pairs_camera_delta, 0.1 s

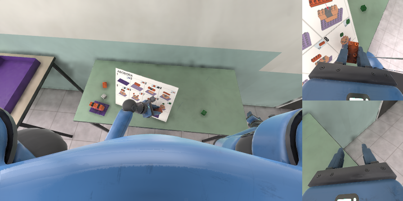R 729 113 862, 52 -29 81, 75 60 -27, 56. L 41 64 783, 68 15 72, 23 89 -40, 31. Base. Camera 891, 0 -41 -91

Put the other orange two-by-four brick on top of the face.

R: position x=-1 y=+0 z=-1 rotation rx=+0.0 ry=+0.1 rz=+0.0 | L: position x=-1 y=+0 z=+0 rotation rx=+0.0 ry=+0.1 rz=+0.0 grip=-31 | base forward=+6 left=+59 turn_left=+0.0
